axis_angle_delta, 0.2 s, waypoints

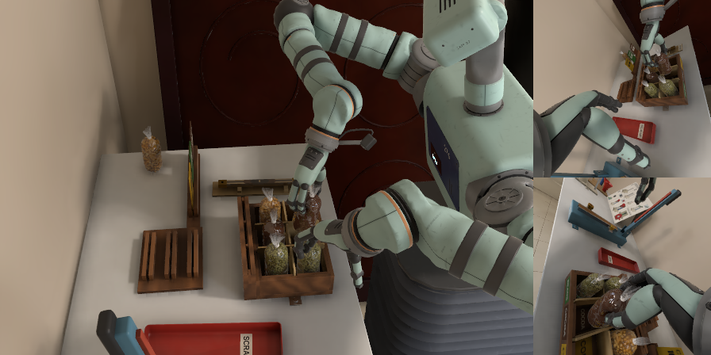R 392 24 154, 0 -1 -100, 71 71 0, 31, tips 12 15 105, 17 59 105, 3 58 106. L 396 268 250, 1 0 -100, -71 71 -1, 81, tips 13 10 103, 18 -89 104, 3 -89 106. Base. Camera 545 837 923, -7 -76 -65, -100 9 0

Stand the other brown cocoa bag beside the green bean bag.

right position: -0.3 0.3 -0.4; gripper: 2.8; thumb: 0.0 0.3 0.0; index: 0.0 0.0 0.0; middle: 0.0 -0.1 0.0
left position: 0.0 0.0 0.0; rotation: 0.99 -0.13 -0.06 0.1; thumb: 0.0 0.0 0.0; index: 0.0 0.0 0.0; middle: 0.0 0.0 0.0
base: 0.0 0.0 0.0
